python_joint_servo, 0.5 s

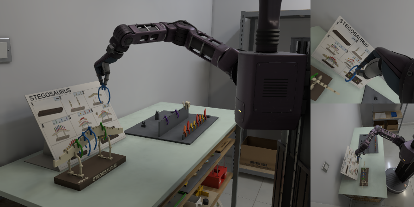R joints 124 40 -120 88 81 -72 74, 595 -222 300, 0 0 -100, 90 -44 0, 0, tips 13 28 105, 14 44 106, 5 38 54, -9 35 48, -18 35 44. Torso joints 666. Base. Camera 342 908 474, 4 -97 -22, -100 -4 0
arm.servo_j([2.169, 0.695, -2.089, 1.544, 1.405, -1.264, 1.293])
arm.gripper.move(0.000)
arm.move_thumb(0.013, 0.028, 0.105)
arm.move_index(0.014, 0.044, 0.106)
arm.move_middle(0.005, 0.038, 0.054)
arm.move_ring(-0.009, 0.035, 0.048)
arm.move_little(-0.018, 0.035, 0.044)
torso.move(0.666)
base.move(0.000, 0.000, 0.000)

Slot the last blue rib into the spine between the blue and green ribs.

arm.servo_j([2.102, 0.400, -2.134, 1.522, 1.422, -1.228, 1.577])
arm.move_thumb(0.015, 0.039, 0.101)
arm.move_index(0.015, 0.038, 0.103)
arm.move_ring(-0.008, 0.035, 0.049)
arm.move_little(-0.018, 0.035, 0.043)
